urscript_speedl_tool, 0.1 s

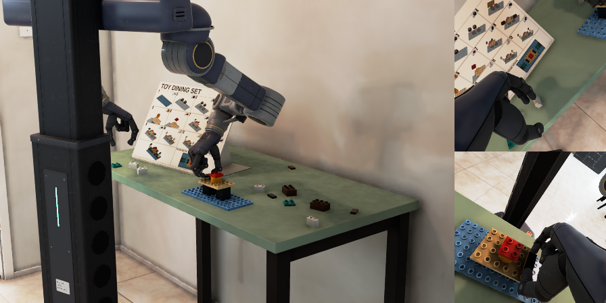R -63 595 2047, 11 99 -13, -77 0 -64, 16, tips 17 25 107, 17 67 108, 6 44 66, -10 41 59, -21 41 53. L -348 527 2239, 0 100 0, -93 0 -37, 41, tips 15 -18 124, 24 -75 126, 7 -75 126, -10 -40 66, -21 -39 60. Base. Camera 1413, 0 24 97, 100 1 0

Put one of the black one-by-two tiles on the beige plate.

speedl(in_tool([0.003, 0.009, 0.015, 0.18, 0.17, 0.12]), a=5) # right
rq_move(224) # right
set_thumb([0.000, 0.000, 0.000]) # right
set_index([0.000, 0.000, 0.000]) # right
set_middle([0.000, 0.000, 0.000]) # right
set_ring([0.000, 0.000, 0.000]) # right
set_little([0.000, 0.000, 0.000]) # right
speedl(in_tool([0.000, 0.000, 0.000, 0.00, 0.00, 0.00]), a=5) # left
rq_move(144) # left
set_thumb([0.000, 0.000, 0.000]) # left
set_index([0.000, 0.000, 0.000]) # left
set_middle([0.000, 0.000, 0.000]) # left
set_ring([0.000, 0.000, 0.000]) # left
set_little([0.000, 0.000, 0.000]) # left
set_base([0.000, 0.000, 0.00])
